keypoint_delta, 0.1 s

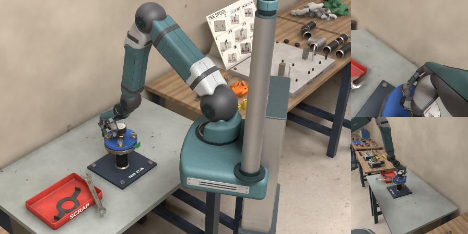R -255 1179 1650, -6 100 -6, -68 0 74, 7, tips 20 31 106, 18 61 107, 7 44 66. Base. Camera 1333, 0 55 83, 100 0 0

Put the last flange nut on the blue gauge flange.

R498500498497501502503501496t497503499i501496498m500500500 B500500500
